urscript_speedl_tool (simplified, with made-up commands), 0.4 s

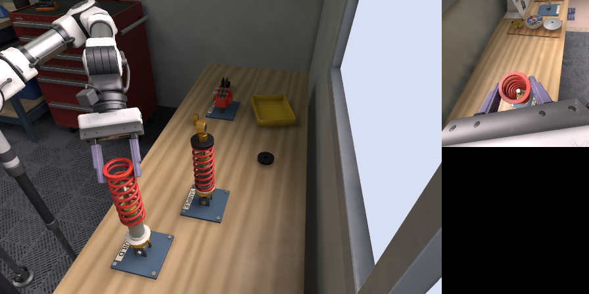R -197 395 401, 17 71 -68, -97 1 -23, 56. Base. Camera 678, 0 63 77, 100 0 0

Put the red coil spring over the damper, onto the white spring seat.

speedl(in_tool([-0.088, 0.004, 0.088, 0.00, 0.00, 0.00]), a=5)
rq_move(149)
set_base([0.000, 0.000, 0.000])
